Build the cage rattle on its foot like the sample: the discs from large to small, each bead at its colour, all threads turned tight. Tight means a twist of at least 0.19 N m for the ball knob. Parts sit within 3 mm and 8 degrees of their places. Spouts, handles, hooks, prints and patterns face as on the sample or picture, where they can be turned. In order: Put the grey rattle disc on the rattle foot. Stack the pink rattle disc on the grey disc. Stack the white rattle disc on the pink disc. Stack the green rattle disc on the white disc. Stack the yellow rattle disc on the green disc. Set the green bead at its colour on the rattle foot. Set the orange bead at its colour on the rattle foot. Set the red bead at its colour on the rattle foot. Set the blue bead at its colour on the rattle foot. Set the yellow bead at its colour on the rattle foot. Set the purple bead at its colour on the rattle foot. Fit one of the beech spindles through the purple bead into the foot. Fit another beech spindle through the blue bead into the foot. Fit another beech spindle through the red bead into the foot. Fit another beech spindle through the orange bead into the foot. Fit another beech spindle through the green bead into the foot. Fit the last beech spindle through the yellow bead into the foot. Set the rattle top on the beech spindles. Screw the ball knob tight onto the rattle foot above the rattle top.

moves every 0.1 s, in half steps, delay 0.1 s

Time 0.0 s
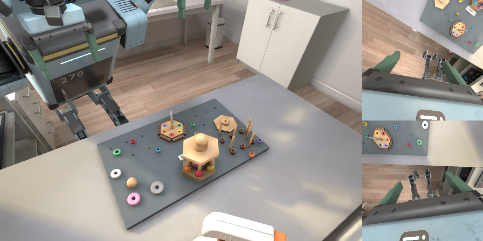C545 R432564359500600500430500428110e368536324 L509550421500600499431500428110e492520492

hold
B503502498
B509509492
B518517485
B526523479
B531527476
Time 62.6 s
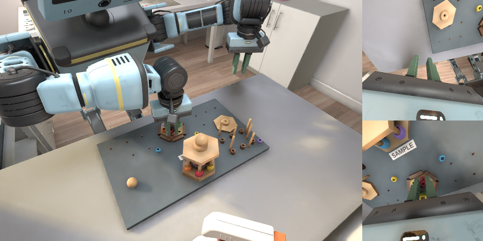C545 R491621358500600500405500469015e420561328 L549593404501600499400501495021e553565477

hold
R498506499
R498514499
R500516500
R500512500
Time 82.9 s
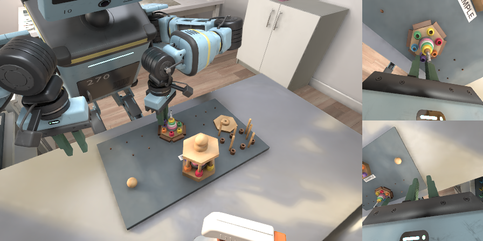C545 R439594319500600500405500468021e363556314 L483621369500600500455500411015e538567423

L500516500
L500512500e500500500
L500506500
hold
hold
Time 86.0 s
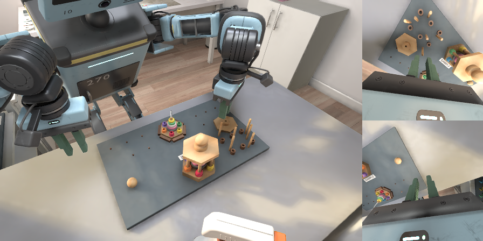C545 R439594319500600500405500468021e363556314 L531603360500600500447500415018e544563435

L497532501
L500540500
L501538498
L500532500
L500524500
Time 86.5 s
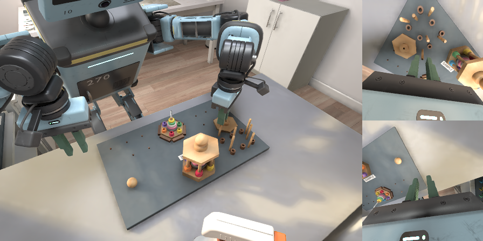C545 R439594319500600500405500468021e363556314 L531610360501600500447500415018e545567435

hold
L500504500
hold
L500500500500500500482
hold
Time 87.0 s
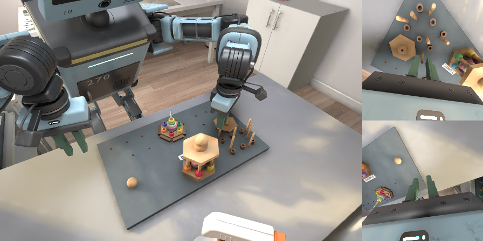C545 R439594319500600500405500468021e363556314 L531614360501600500447500415018e546569435

hold
hold
hold
hold
L491480506
L480464513
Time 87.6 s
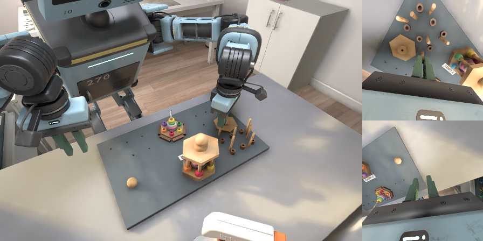C545 R439594319500600500405500468021e363556314 L531614360501600500447500415006e546569435

L452466531e504480519
L425476548e507482523
L413480549e504484517
L406482540e496482500
L399480522e487480480
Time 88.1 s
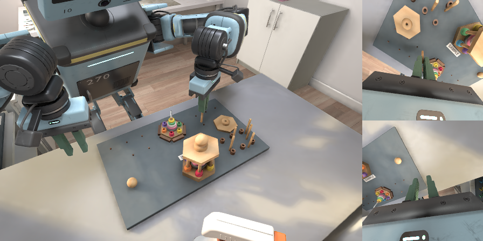C545 R439594319500600500405500468021e363556314 L516607369501600499447500415006e546564439

L395478505e474478458
L397482492e466476448
L406488484e463480446
L436504486
L465520492499500502500
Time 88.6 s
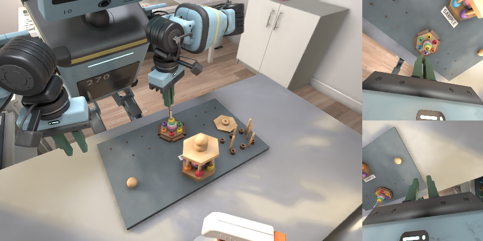C545 R438594319500600500405500468021e363556314 L487602369501600500447500415006e539558428

L487520499
hold
hold
hold
L501508498
L501516498
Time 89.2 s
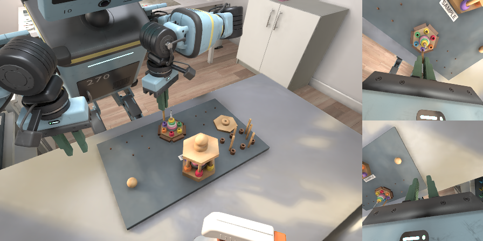C545 R439594319500600500405500468021e363556314 L484605369500600499447499415006e537559425

L501520498
L500518500
L500518500
L500518500
L500518500
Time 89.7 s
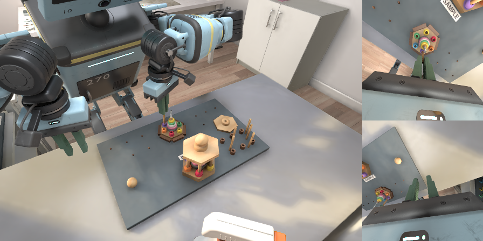C545 R439594319500600500405500468021e363556314 L484609369500600499447499415006e538561425

L500518500
L500520500
L500524500
L500520500
hold
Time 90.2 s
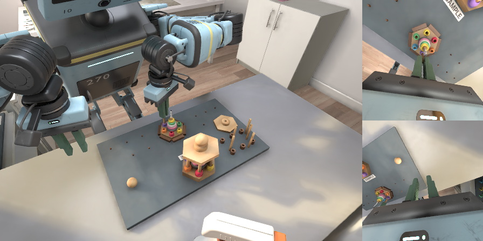C545 R438594319500600500405500468021e363556314 L484613369500600499447499415006e538564424

hold
L500506500
L500502500502502501510
L500500500502502501508
L500500500500500500500
hold
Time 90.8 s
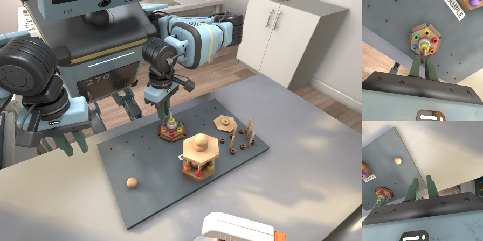C545 R439594319500600500405500468021e363556314 L484614369500600500446500416014e538564424

L500496500
L501476498
L504454498e493470503
L520442491
L542444482
